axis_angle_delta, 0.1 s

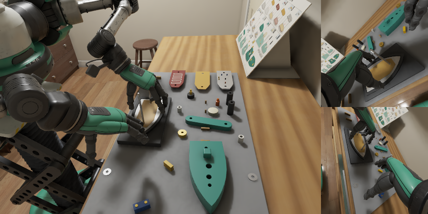R 427 -196 95, 0 0 -100, 68 74 0, 96, tips 15 -12 123, 21 106 124, 4 106 125, -13 107 122, -28 104 102. L 447 6 55, 1 2 -100, -100 6 -1, 85, tips 15 3 125, 22 -99 126, 5 -95 127, -14 -57 109, -25 -66 109. Base. Camera 615 -492 442, -19 78 -60, 98 18 -9

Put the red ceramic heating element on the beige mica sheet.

right thumb: 0.0 0.0 0.0
left position: 0.0 0.0 0.0; gripper: 9.6; thumb: 0.0 0.9 -0.2; index: 0.2 -0.6 -0.1; middle: 0.2 -1.0 -0.1; ring: 0.4 1.7 -3.9; little: 0.4 2.8 -4.5
base: 0.0 0.0 0.0
